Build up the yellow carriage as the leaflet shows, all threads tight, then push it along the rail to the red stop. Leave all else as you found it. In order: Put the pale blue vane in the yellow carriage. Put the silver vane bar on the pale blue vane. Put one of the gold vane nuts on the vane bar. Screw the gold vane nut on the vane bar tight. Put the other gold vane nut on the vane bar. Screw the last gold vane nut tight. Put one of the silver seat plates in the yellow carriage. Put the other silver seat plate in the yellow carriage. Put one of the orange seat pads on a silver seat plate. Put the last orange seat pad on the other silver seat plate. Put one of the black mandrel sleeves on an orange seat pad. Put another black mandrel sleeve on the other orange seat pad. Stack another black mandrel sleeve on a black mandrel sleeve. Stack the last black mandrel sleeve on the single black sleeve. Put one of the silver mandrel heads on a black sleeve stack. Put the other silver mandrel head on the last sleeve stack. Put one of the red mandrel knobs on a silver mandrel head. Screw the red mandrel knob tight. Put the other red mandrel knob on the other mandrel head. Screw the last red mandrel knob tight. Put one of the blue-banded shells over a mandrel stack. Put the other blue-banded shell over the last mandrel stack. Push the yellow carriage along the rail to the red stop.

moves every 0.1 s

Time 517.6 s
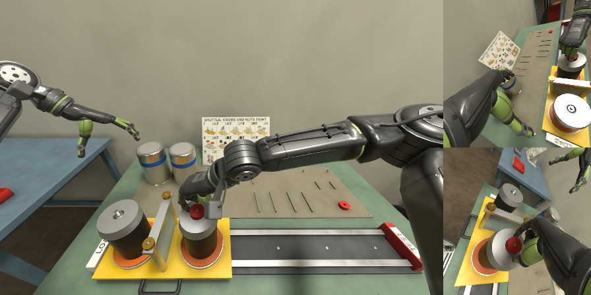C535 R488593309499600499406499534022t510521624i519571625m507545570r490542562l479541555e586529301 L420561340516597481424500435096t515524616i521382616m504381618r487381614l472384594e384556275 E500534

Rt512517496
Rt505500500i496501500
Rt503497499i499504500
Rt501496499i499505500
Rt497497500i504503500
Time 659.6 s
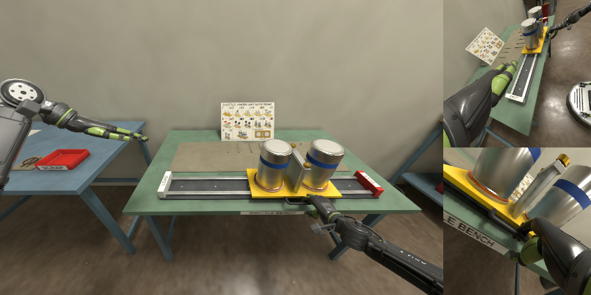C535 R603651348499591542498458591028t515525624i523568625m507569625r490540566l479539559e631587241 L418569340516597481424500435029t555396574i527357597m504346602r482355598l460376584e386567277 E500534

R550498499
R550499499
R550499500
R549498499m498498500
R546498499
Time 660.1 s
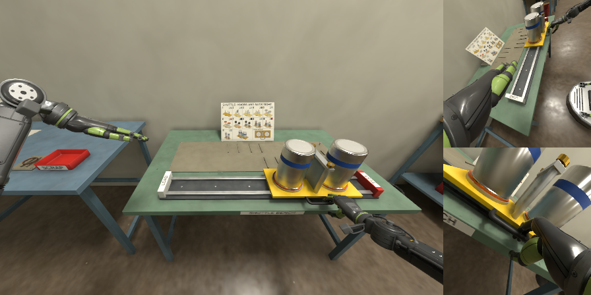C535 R628650348499591542498458591028t515525624i523568625m507569625r490540566l479539559e633582239 L418569340516597481424500435029t555396574i527357597m504346602r482355598l460376584e386567277 E500534

R538499499
R530499499
R521499499
R514499499i501500500
R511499499
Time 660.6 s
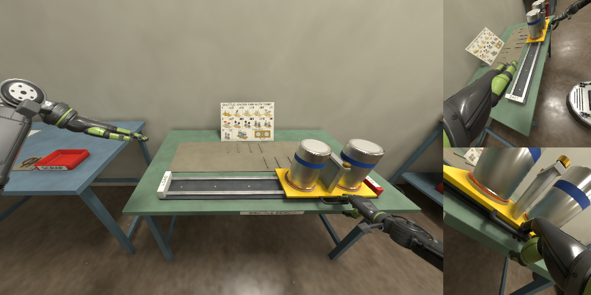C535 R641650348499591542499458591028t515525624i523568625m505568626r490540566l479539559e633582241 L418569340515597481424500435029t555396574i527357597m504346602r482355598l460376584e385567277 E500534

R511499499
R513499499
R515499498m500499499
R516499499
R514499499
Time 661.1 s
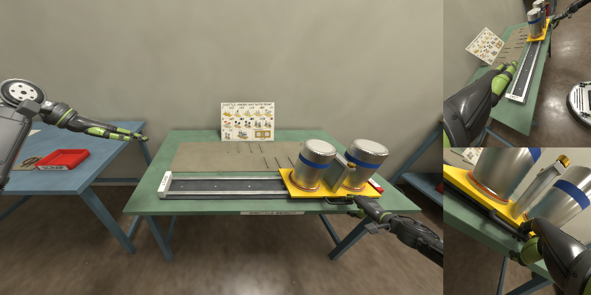C535 R647650348499591542498458591028t515525624i524569625m507568625r490540566l479539559e633582242 L418569340516597481424500435029t555396574i527357597m504346602r482355598l460376584e386567277 E500534

R510499499m499500500
hold
hold
hold
R500496499m497501501
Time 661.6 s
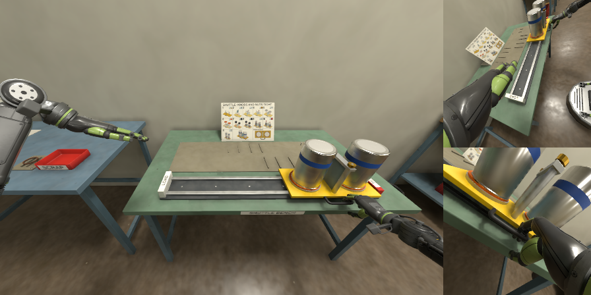C534 R648650348499590543498457590028t515525624i524568625m508567625r490540566l479539559e633583243 L418569340516597481424500435029t555396574i527357597m504346602r482355598l460376584e386567277 E500534

R494491499
R493480499
R495470497
R497467490
R499470484m501500499
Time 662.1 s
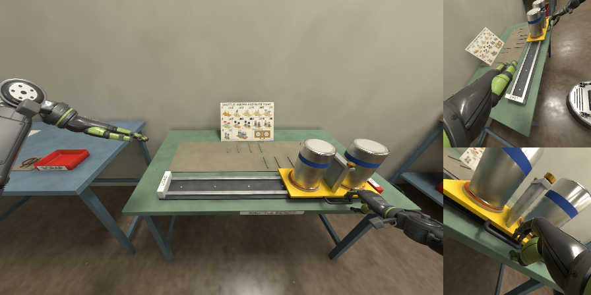C535 R645640347500591543500457591028t515525624i524569625m505569626r490540566l479539559e636572238 L418569340515597481424500435029t555396574i527357597m504346602r482355598l460376584e385567277 E500534

R499480484
R499490488
R500494490m501500500
R501493490
R499493490
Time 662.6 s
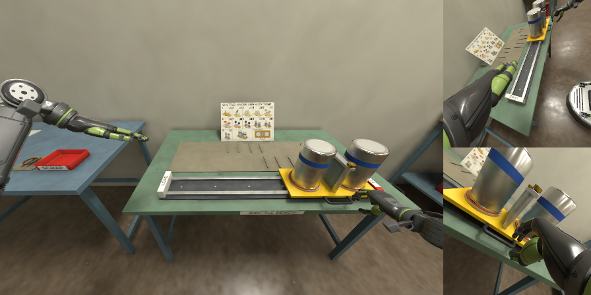C535 R645633341500591542499458591028t515525624i524568625m506569625r490540566l479539559e637565233 L418569340516597481424500435029t555396574i527357597m504346602r482355598l460376584e385567277 E500534

R499493489
R500492489
R500492489
R500492489e499500486
R500491488e499503485
